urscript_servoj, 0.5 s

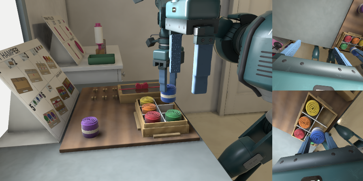R joints 125 32 -111 121 -65 75 -55, 347 -93 133, 0 1 -100, -71 -70 0, 49. L joints 124 46 -95 105 118 -103 60, 399 196 254, 0 0 -100, 0 -100 0, 110. Torso joints 244. Base. Camera 527 539 357, -11 -93 -34, -99 13 -3
servoj([2.1799, 0.5665, -1.9350, 2.1097, -1.1286, 1.3080, -0.9552]) # right
rq_move(141) # right
servoj([2.1670, 0.8101, -1.6590, 1.8240, 2.0602, -1.7967, 1.0539]) # left
rq_move(0) # left
set_torso([0.244])
set_base([0.000, 0.000, 0.0000])

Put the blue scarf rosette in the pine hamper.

servoj([2.0989, 0.5382, -2.0315, 2.1479, -1.2635, 1.1913, -0.9008]) # right
rq_move(163) # right
servoj([2.1660, 0.8109, -1.6595, 1.8254, 2.0593, -1.7955, 1.0541]) # left
